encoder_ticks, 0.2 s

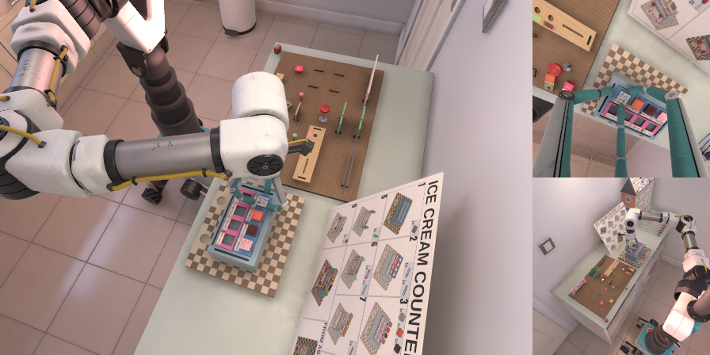R joints 108 62 -99 90 -86 94 -66, 546 -347 954, -1 -4 -100, 7 -100 4, 35, tips 0 -24 199, 21 12 199, -21 12 199. Torso joints 299. Base. Camera 695 -618 1615, -22 43 -88, 92 39 -4
3277,2752,918,3074,1072,3121,1298,35,0,-24,199,21,12,199,-21,12,199,299,0,0,2048

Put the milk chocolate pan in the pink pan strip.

3290,2749,927,3070,1079,3141,1297,35,0,-23,199,21,12,199,-21,11,199,299,0,0,2048
